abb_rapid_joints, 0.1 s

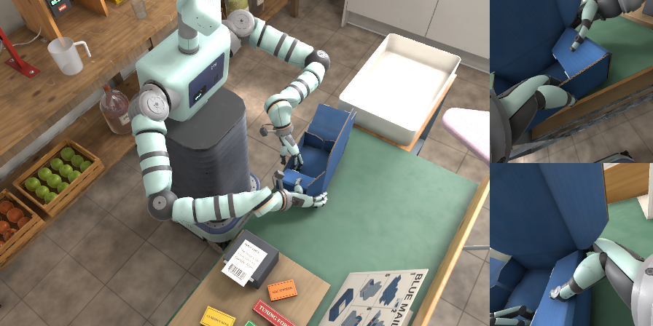R joints 59 54 -47 91 106 -39 63, 597 -88 64, -16 88 -44, 98 8 -20, 79, tips 13 -4 103, 17 86 104, 4 90 105. L joints 78 33 -64 112 82 -103 138, 459 -43 30, -19 -36 -91, -96 -11 24, 23, tips 17 -55 94, 18 -89 104, 3 -92 104. Torso joints 189. Base. Camera 884 -719 1175, -38 43 -82, 80 59 -6
T_ROB_R: MoveAbsJ [58.9,54.3,-46.8,90.9,106.2,-39.0,63.1], vmax, fine, tool0;
T_ROB_R: g_MoveTo 79.1;
T_ROB_R: Set_thumb [13.0,-4.1,103.4];
T_ROB_R: Set_index [17.3,85.5,104.5];
T_ROB_R: Set_middle [3.6,89.7,104.9];
T_ROB_L: MoveAbsJ [78.2,33.4,-63.6,112.3,82.0,-103.1,137.9], vmax, fine, tool0;
T_ROB_L: g_MoveTo 23.4;
T_ROB_L: Set_thumb [17.2,-54.6,93.7];
T_ROB_L: Set_index [17.9,-89.0,104.3];
T_ROB_L: Set_middle [3.5,-92.1,104.3];
Set_torso [189.3];
Set_base [0.0,0.0,0.0];

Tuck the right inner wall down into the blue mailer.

T_ROB_R: MoveAbsJ [58.6,54.0,-46.7,90.7,106.2,-39.0,62.0], vmax, fine, tool0;
T_ROB_R: g_MoveTo 76.9;
T_ROB_R: Set_thumb [4.1,-5.1,102.1];
T_ROB_R: Set_index [17.3,78.9,106.5];
T_ROB_R: Set_middle [3.6,90.0,104.9];
T_ROB_L: MoveAbsJ [77.9,33.3,-63.4,111.4,82.5,-102.4,137.0], vmax, fine, tool0;
T_ROB_L: g_MoveTo 19.8;
T_ROB_L: Set_thumb [17.8,-59.4,90.5];
T_ROB_L: Set_index [17.8,-88.9,104.5];
T_ROB_L: Set_middle [1.5,-94.9,104.4];
